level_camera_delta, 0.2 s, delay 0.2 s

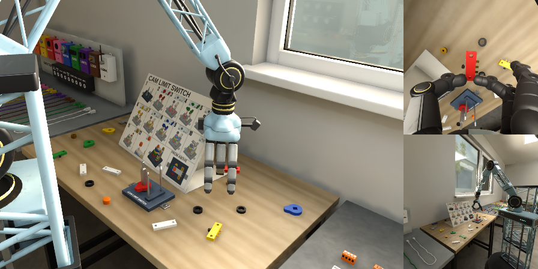R 69 515 868, 1 100 1, -6 1 -100, 13, tips 0 -20 158, 30 94 176, 0 16 160, -30 95 176. Camera 636, 1 43 90, 100 -3 0

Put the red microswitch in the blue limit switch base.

R398480452499445501487t500503498i500500500m500494497r500500500
